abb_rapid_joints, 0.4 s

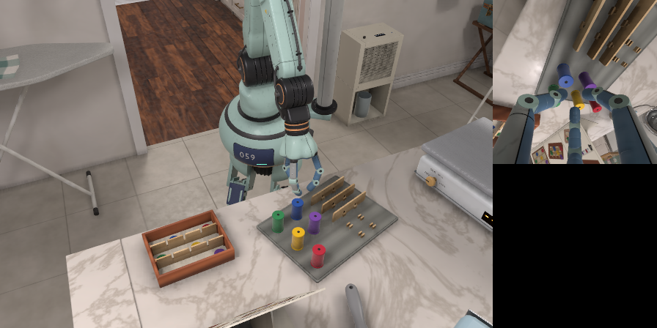R joints -30 4 130 -8 19 -17, 361 214 118, 29 18 -94, 56 76 32, 27, tips 0 -22 146, 19 11 147, -19 11 146. Torso joints 273. Base. Camera 1156 312 882, -72 -22 -65, -28 96 -2
MoveAbsJ [-29.5,4.2,129.6,-7.6,19.5,-16.9], vmax, fine, tool0;
g_MoveTo 27.1;
Set_thumb [0.0,-21.5,146.4];
Set_index [18.8,10.6,146.6];
Set_middle [-18.7,10.7,146.1];
Set_torso [273.3];
Set_base [0.0,0.0,0.0];

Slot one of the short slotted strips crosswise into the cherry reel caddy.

MoveAbsJ [-43.1,8.5,122.3,-8.0,39.8,-6.2], vmax, fine, tool0;
Set_thumb [0.0,-21.4,146.3];
Set_index [18.3,11.3,146.8];
Set_middle [-18.8,10.7,146.1];
Set_base [-0.2,0.0,0.0];
